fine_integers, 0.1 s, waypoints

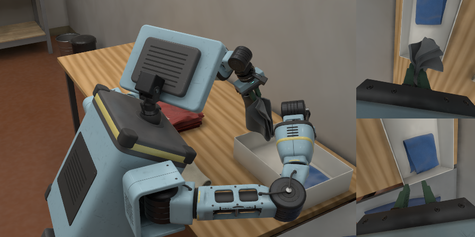R 612 -155 209, 30 2 -95, 95 9 30, 32. L 614 142 287, 43 1 -90, -90 -2 -43, 10. Base. Camera -221 -1114 1085, 32 80 -51, 92 -38 -2
61212,-15542,20931,19568,21575,3218,3176,61352,14219,28723,-19948,19470,-4373,981,0,0,0

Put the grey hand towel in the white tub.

61218,-15534,20921,19686,21681,3105,3176,63210,13783,28285,-20030,19479,-4401,28,6,26,5
